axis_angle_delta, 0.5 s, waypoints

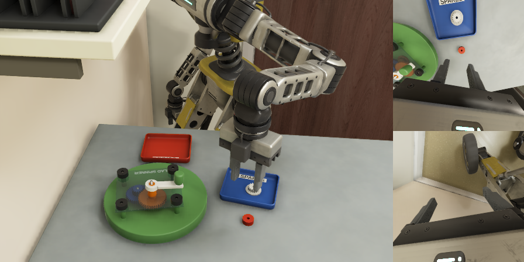R 42 -271 459, 0 0 -100, 0 100 0, 110. L 281 622 967, 0 0 -100, -45 89 0, 42. Base. Camera 661 1136 1532, -37 -73 -58, -89 45 0

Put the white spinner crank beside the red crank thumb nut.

right position: 0.0 0.0 0.0
left position: 12.5 -8.5 1.8; rotation: 0.00 0.01 -1.00 36.2
base: 0.0 0.0 0.0
